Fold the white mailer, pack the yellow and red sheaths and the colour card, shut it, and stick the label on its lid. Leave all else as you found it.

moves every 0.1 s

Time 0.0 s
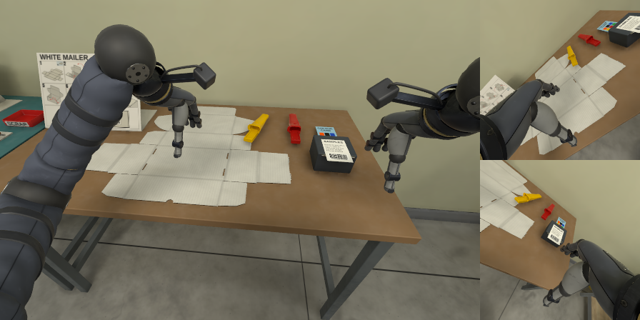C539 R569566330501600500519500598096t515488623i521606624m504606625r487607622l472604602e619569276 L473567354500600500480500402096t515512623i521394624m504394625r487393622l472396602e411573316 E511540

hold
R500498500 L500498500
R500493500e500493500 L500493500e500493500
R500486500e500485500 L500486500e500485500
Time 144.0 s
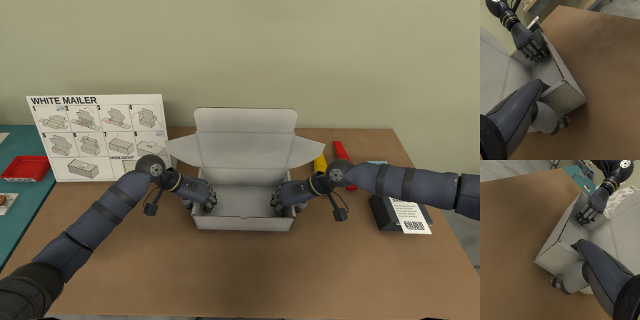C552 R540661326500600500400500502030t515524624i521570625m503570625r487569621l472570609e618576285 L470661329498600500400498503029t515476624i521431625m504431625r487430622l473429609e405615267 E500552

Lt500500501i500499500
hold
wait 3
R500499500
L499501501
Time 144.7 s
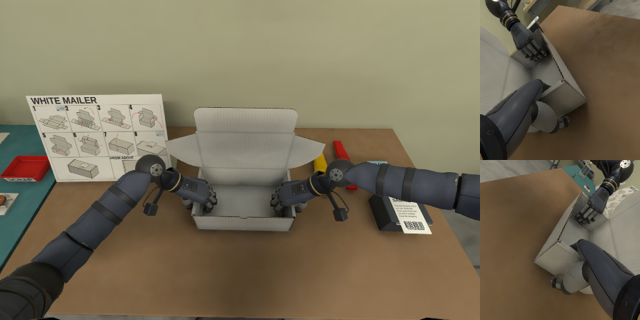C552 R540661326501600500400501502031t515524624i521570625m503570625r488570621l472572609e618576285 L470661329498600500400498503030t515476625i521431625m504431625r487430622l472428609e405615267 E500552

hold
L500500500
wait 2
R499478500 L500480500
R499457500 L500459500
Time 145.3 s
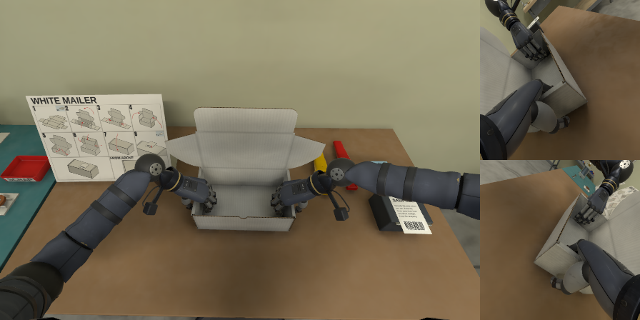C552 R540660326500600500400500502031t515524624i521570625m503570625r488570621l472572609e619574285 L470660329498600500400498503030t515476625i521431625m504431625r487430622l472428609e404614267 E500552

R500449500e511475497 L501451500
R502451499e511475496 L500453499
R512455502502500501500e514478488 L493454500500499499500
R525462504504500501500 L483458500500497497500
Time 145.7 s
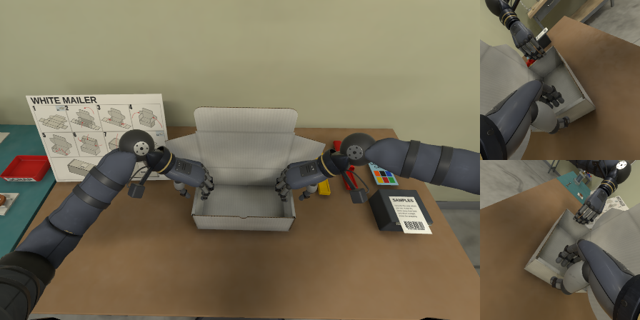C552 R542636326500600502400500502031t515524624i521570625m503570625r488570621l472572609e625563281 L469637329499600500400499502030t515476625i521431625m504431625r487430622l472428609e401609272 E500552

R542474507507499502500 L465469499500494494500
R555486510509499503500 L447481498500491491500
R560494515509500503500 L439487497500490490500e468488463
R558498522508500503500 L443489498500491491500
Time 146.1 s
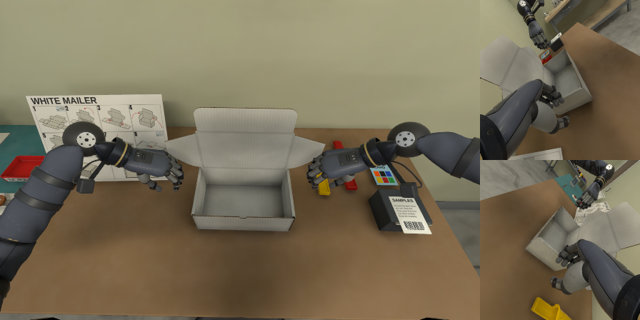C552 R563628331496599514400495501031t515524624i521570625m503570625r488570621l472572609e634559266 L449626329511599502401511490030t515476625i521431625m504431625r487430622l472428609e388603261 E500552

R553503533505499503500 L465494500500495495500
R546507542503499503500e494505513 L488499501500498498500
R529510550502501502500e486509529
R510511555501504501500e479512538
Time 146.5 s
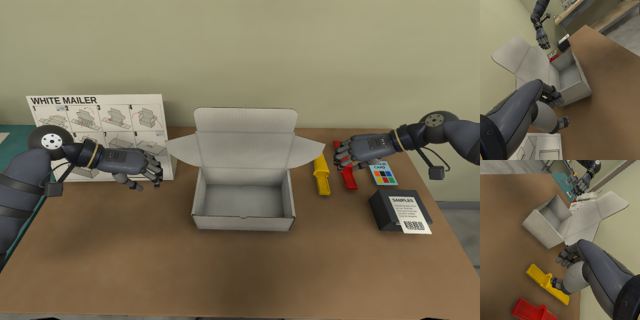C552 R583630349491597520400490500031t515524624i521570625m503570625r488570621l472572609e631561270 L440624329516599502402516485030t515476625i521431625m504431625r487430622l472428609e384601256 E500552

R491513556501505500500e471515546
R481512553501505499500e467514544
R484507533
hold
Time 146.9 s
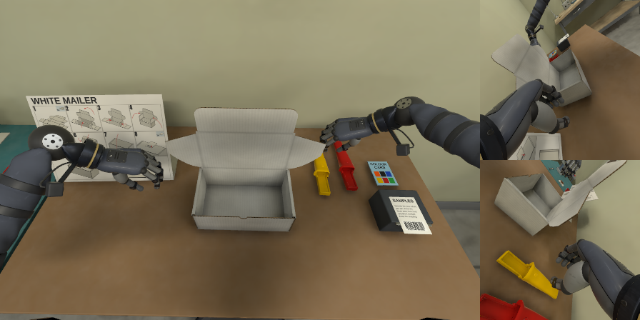C552 R579635369492597521401490506031t515524624i521570625m503570625r488570621l472572609e620567287 L440625329516599502402516485030t515476625i521431625m504431625r487430622l472428609e384601255 E500552

R500500500501501500500
hold
hold
R498500501
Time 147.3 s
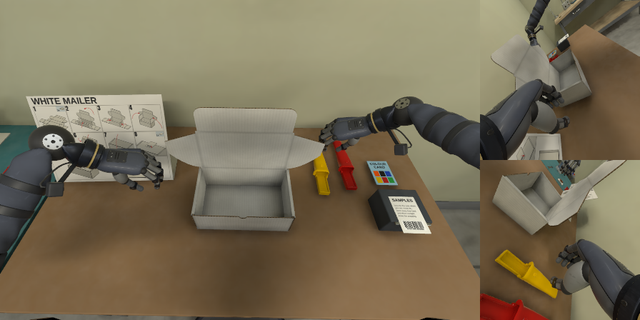C552 R578635370492597522401490507031t515524624i521570625m503570625r488570621l472572609e620567287 L440625329516599502402516485030t515476625i521431625m504431625r487430622l472428609e384601256 E500552

R498500501 L499501501
R498500501 L499500501
hold
hold
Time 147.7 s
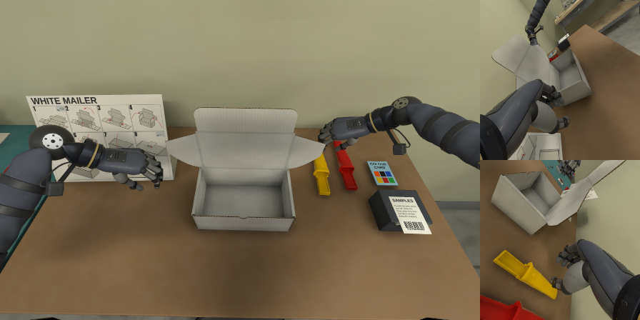C552 R578635370492597522401490507031t515524624i521570625m503570625r488570621l472572609e619567288 L440625329516599502402516485030t515476625i521431625m504431625r487430622l472428609e384601256 E500552

hold
R500509501t500496500i500504500m501503500r500504500l500504500
R499518501t500488500i500512500m501512500r500512500l501510500
R499522501500501500500t500482500i500518500m500516500r500517500l500519499
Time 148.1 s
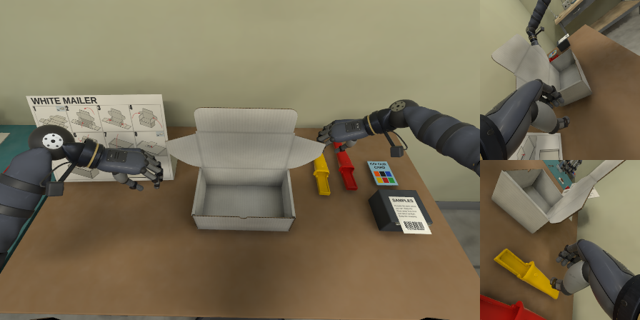C552 R578638370492597522401490507038t515520624i521574625m504573625r488574621l472576610e618570288 L440625329516599502402516485030t515476625i521431625m504431625r487430622l472428609e384601256 E500552

R499522502t500485500m500515500r500514500l500515499
R499522502r500509500
R500521501500501500500
R500519501
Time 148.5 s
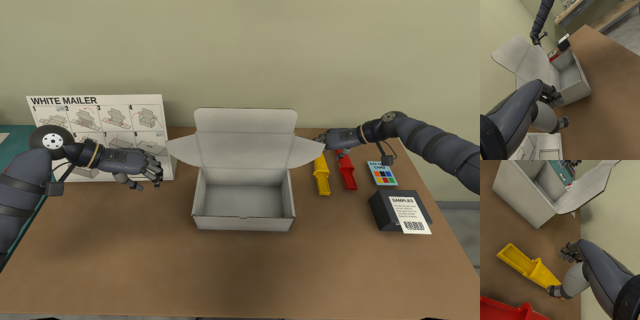C552 R577648371492597522401490509067t515506624i521588625m504588625r487589622l472590609e615575290 L440625329516599502402516485030t515476625i521431625m504431625r487430622l472428609e384601256 E500552

R500517501
R499515500e494504504
R500512500
R500511500
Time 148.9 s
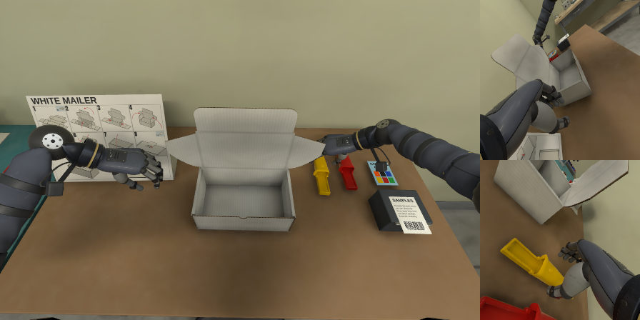C552 R577655371492597522401490509068t515505624i521588625m504588625r487589622l472590609e612578291 L440625329516599502402516485030t515476625i521431625m504431625r487430622l472428609e384601256 E500552

R500511499
R500511499
R500511500
R500510500
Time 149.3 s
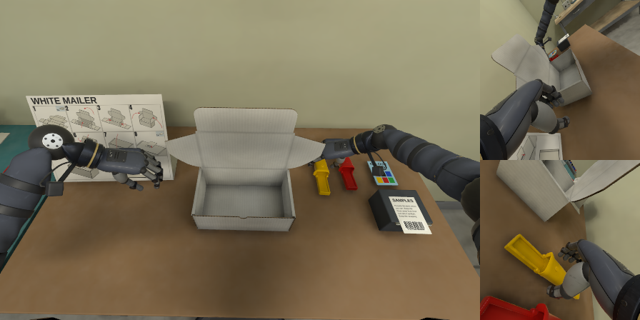C552 R577660371492597522401490509068t515505624i521588625m504588625r487589622l472590609e609581292 L440625329516599502402516485030t515476625i521431625m504431625r487430622l472428609e384601256 E500552

R500510500
hold
R500502500
hold
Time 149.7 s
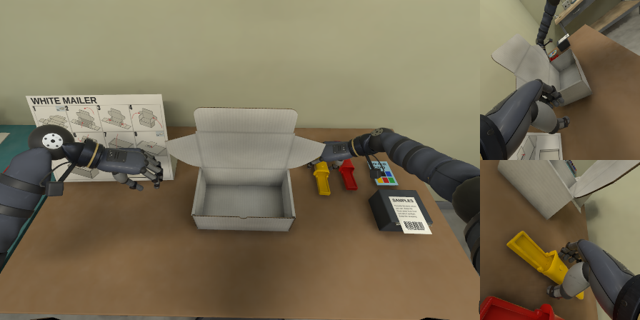C552 R577663371492597522401490509068t515505624i521588625m504588625r487589622l472590609e608582293 L440625329516599502402516485030t515476625i521431625m504431625r487430622l472428609e384601256 E500552

hold
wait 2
R501499499
R502499499
hold
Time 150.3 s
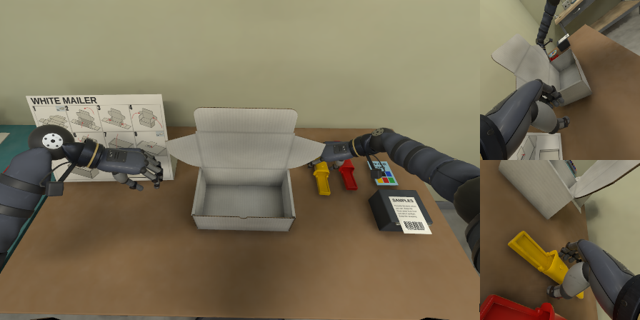C552 R578662371492597522401490509068t515505624i521588625m504588625r487589622l472590609e608582292 L440625329516599502402516485030t515476625i521431625m504431625r487430622l472428609e384601256 E500552

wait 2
Rt500506500i500494500m500495500r500495500l500493501
hold
Ri500494500m500495500r500495500l500494500
Rt500504500i500495500m500495500r500495500l500496500
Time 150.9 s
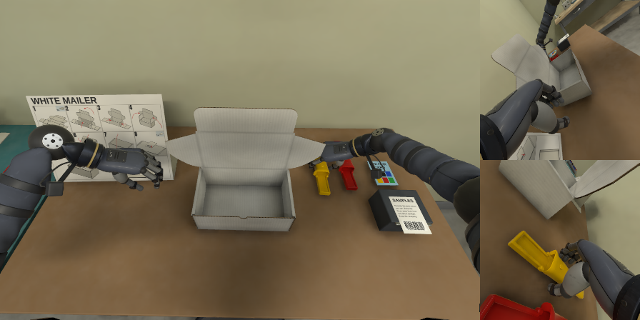C552 R578662371492597522401490509057t515510624i521582625m504584625r488584622l472583610e608582292 L440625329516599502402516485030t515476625i521431625m504431625r487430622l472428609e384601256 E500552

Rt500504500i500495500m500495500r500495500l500496500
Rt500504500i500495500m500495500r500495500l500495500
Rt500504500i500495500m500495500r500495500
Rt500504500i500495500m500495500r500495500l500496500
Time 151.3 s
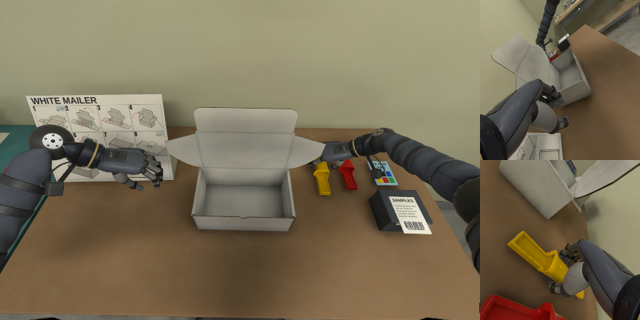C552 R578662371492597522401490509047t515515624i521577625m504578625r488579622l472578609e608582292 L440625329516599502402516485030t515476625i521431625m504431625r487430622l472428609e384601256 E500552

Rt500504500i500496500m500495500r500495500l500496500
Rt500499500i500501500m500495500r500495500l500495500
Rt500499500m500495500r500495500l500496500
Rt500504500i500498500m500499500r500495500l500497500
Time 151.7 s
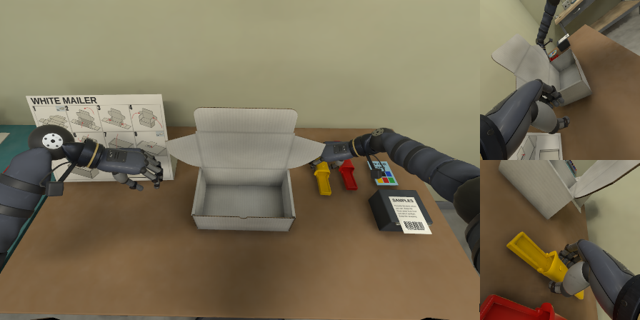C552 R578662371492597522401490509045t515514625i521576625m504573626r488572622l472573609e608582292 L440625329516599502402516485030t515476625i521431625m504431625r487430622l472428609e384601256 E500552

Rt501514498i500493499m500499499
Rt501523496i500489499m500498499
Rt501523495i500490498m500495498r500497499
Rt501523495i500488498m500493498r500496499l500498500
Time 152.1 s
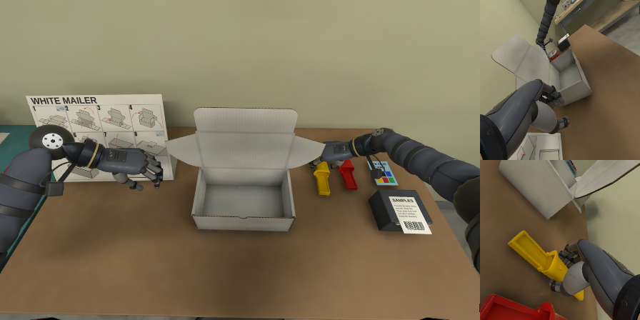C552 R578662371492597522401490509041t516518624i521574625m504573625r487571622l472572609e608582292 L440625329516599502402516485030t515476625i521431625m504431625r487430622l472428609e384601256 E500552

Ri500487497
hold
Rt500522495
R501492499
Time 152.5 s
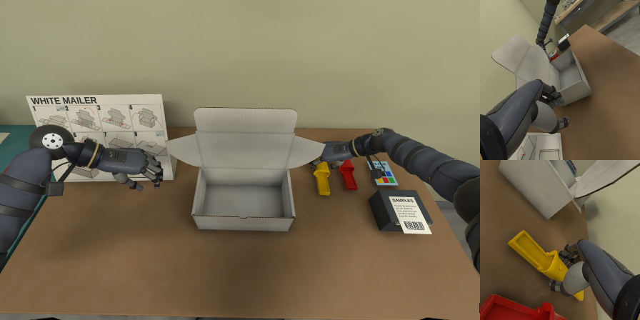C552 R578662371492597522401490509040t516518624i521574625m504573625r487571622l472570609e608582292 L440625329516599502402516485030t515476625i521431625m504431625r487430622l472428609e384601256 E500552

R502473499
R506456496
R515447489e531468483
R522447479499502500500e535466474
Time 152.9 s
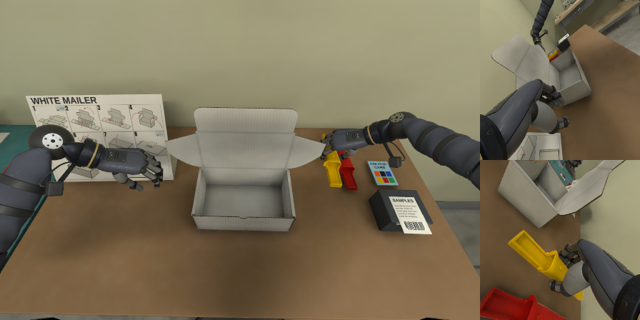C552 R582642368493597522401490509040t516518624i521574625m504573625r487571622l472570609e618572287 L440625329516599502402516485030t515476625i521431625m504431625r487430622l472428609e384601256 E500552

R521454465499508500500e540468457
R517465452498515501500e540471444
R511475442497521501500e535473435
R502485443497523501500e526476437 L500500499
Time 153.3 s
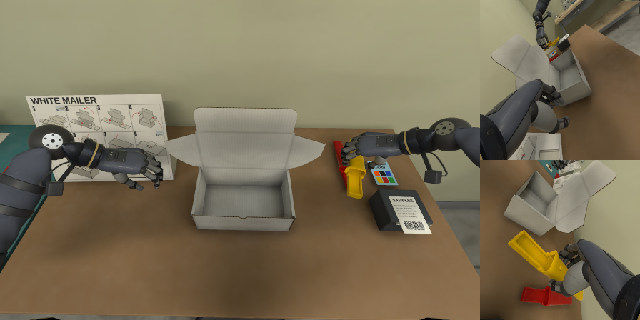C552 R589630349497598521405491530040t516518624i521574625m504573625r487571622l472570609e635559263 L440625329516599502402516485030t515476625i521431625m504431625r487430622l472428609e384601256 E500552

R492491461498521502500e514483458
R486495478499519502500
R485497485498518501500
R486497484498518501500
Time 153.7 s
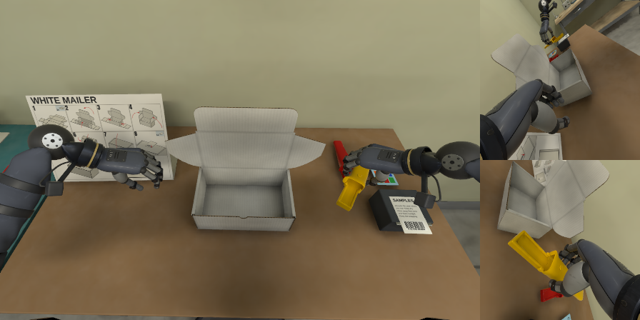C552 R584627335502598519421491561040t516518624i521574625m504573625r487571622l472570609e639553249 L440625329516599502402516485030t515476625i521431625m504431625r487430622l472428609e384601256 E500552

R486497486499518501500
R484498490500517501500
R482499494500517500500
R481500496500517500500t499522495i499488498r501496499
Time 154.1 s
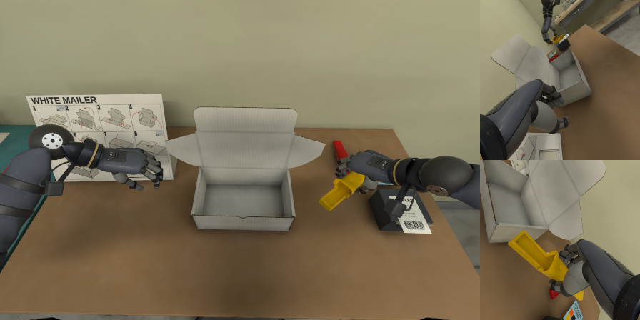C552 R577626331507598517439490579040t516518624i521574625m504573625r487571622l472570609e639553248 L440624329516599502402516485030t515476625i521431625m504431625r487430622l472428609e384601256 E500552

R482499496500518500500
R476499496500519500500e495517518
R457499496501524500500
R441500498502527500500
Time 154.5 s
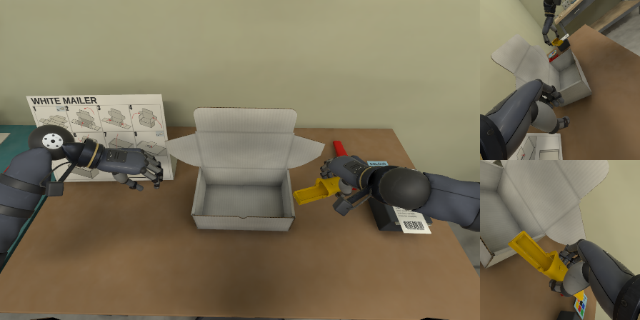C551 R562626329512598515468489594040t515518624i521574625m504573625r488571622l472570609e636562259 L440625329516599502402516485030t515476625i521431625m504431625r487430622l472428609e384601257 E500552

R434498503503523501500
R432500504502518501500e440549570
R433502503502515500500e430543564
R436503502504512499500e427536551
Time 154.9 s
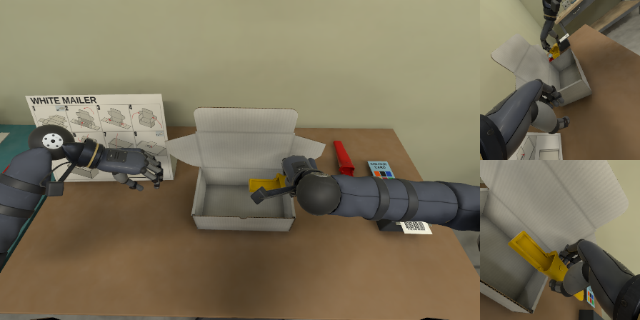C552 R533626331515598516495485599040t515518624i521574625m504573625r488571622l472570609e612583288 L440625329516599502402516485030t515476625i521431625m504431625r487430622l472428609e384601256 E500552

R441506502506506499500e433528535
R445510502507502500500e442521523
R449513504507500500500e448518516
R456517508507498500500e457514509
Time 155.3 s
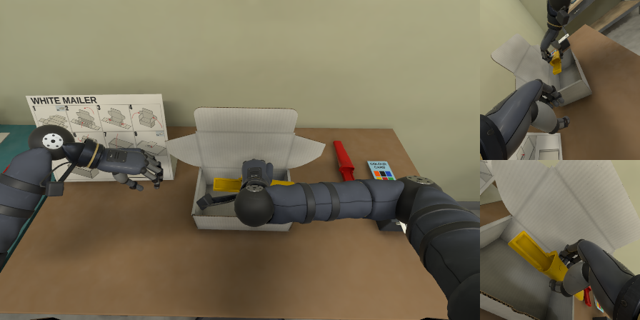C552 R509631333516595525498475597040t515518624i521574625m504573625r488571622l472570609e585593300 L440625329516599502402516485030t515476625i521431625m504431625r487430622l472428609e384601256 E500552

R472527514505498500500e474511502
R487534518e488509497
R497537518e496509494
R501535514e498508494
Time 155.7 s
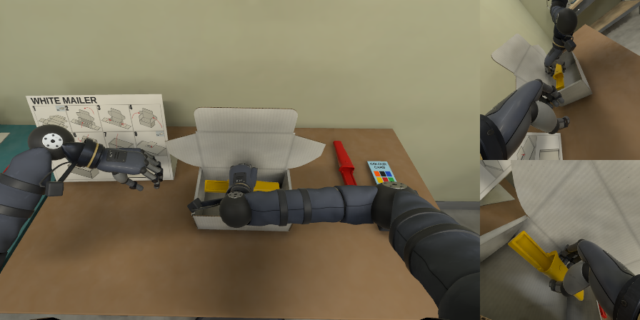C552 R503645341516594528497472596040t515518624i521574625m504573625r488571622l472570609e577598300 L440625329516599502402516485030t515476625i521431625m504431625r487430622l472428609e384601256 E500552

R502533508e499509493
R502531503e498509493
R501530501e497509493
R501525500e496508494
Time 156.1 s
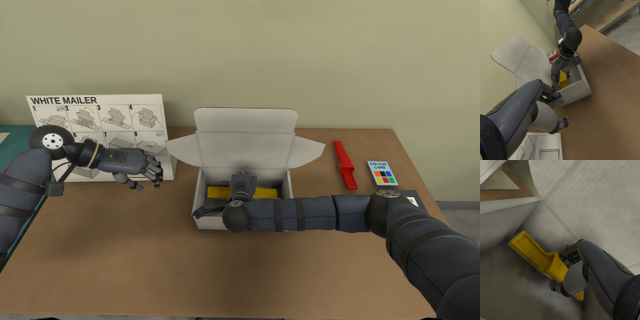C552 R504659342516595528497472596040t515518624i521574625m504573625r488571622l472570609e576602297 L440625329516599502402516485030t515476625i521431625m504431625r487430622l472428609e384601256 E500552

R501514499
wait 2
Rt499515497i500492498m500496499r500497499
Rt500503500i500498500m500499500r500499500
R500501500501501500500t500499500i500501500m500501500r500501500l500501500
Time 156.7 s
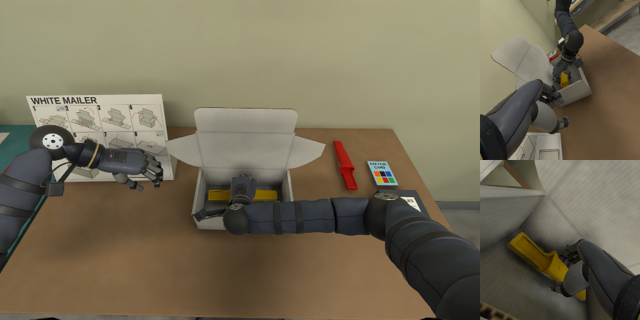C552 R504661342516594529497471596042t515517624i521574625m504573625r488572622l472570609e576603296 L440625329516599502402516485030t515476625i521431625m504431625r487430622l472428609e384601256 E500552

Rt500498500i500503500m500503500r500503500l500503500
R500500500500500500500t500497500i500504500m500504500r500504500l500504500
Rt500496500i500504500m500505500r500506500l500507500
Rt500498500i500503500m500504500r500506500l500510500
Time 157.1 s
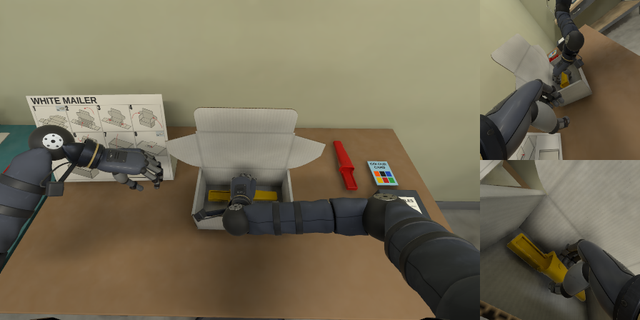C552 R504661342516594529497471596050t515513624i521579626m504578625r488577622l472575609e575603296 L440625329516599502402516485030t515476625i521431625m504431625r487430622l472428609e384601256 E500552

Rm500503500
Rm500502500
hold
Rm501502500
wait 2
